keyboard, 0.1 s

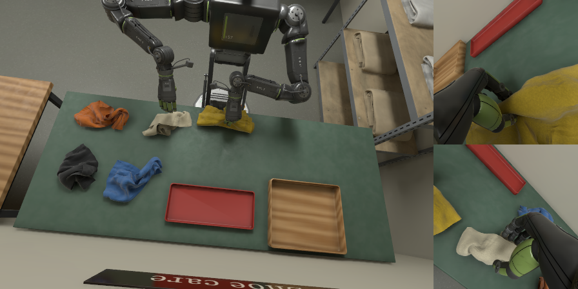R -135 867 507, 0 100 2, 8 2 -100, 47, tips 15 16 124, 21 78 125, 4 78 125, -13 78 122, -27 80 109. L 131 944 463, -1 100 -2, 2 2 100, 17, tips 13 -20 125, 26 -50 126, 9 -53 128, -10 -43 56, -22 -42 51. Base. Camera 1005, 8 94 33, 100 -8 0

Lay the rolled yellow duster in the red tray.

L> r4 s5 x15
